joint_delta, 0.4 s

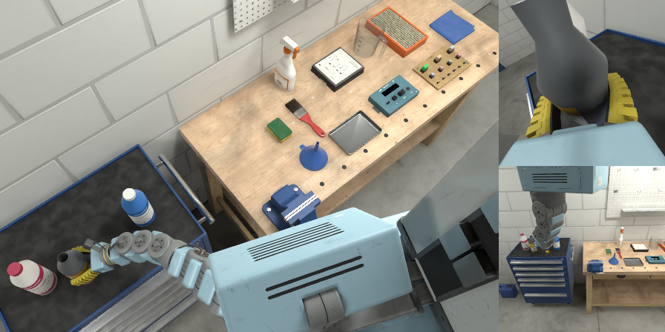R joints 10 14 19 3 -69 14 -101, 754 -406 93, 91 -8 -40, -9 -100 0, 74. Torso joints 544. Base. Camera 299 43 1396, -12 -44 -89, -96 27 -1

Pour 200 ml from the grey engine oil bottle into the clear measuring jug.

R461493523507507500545490 B500500500
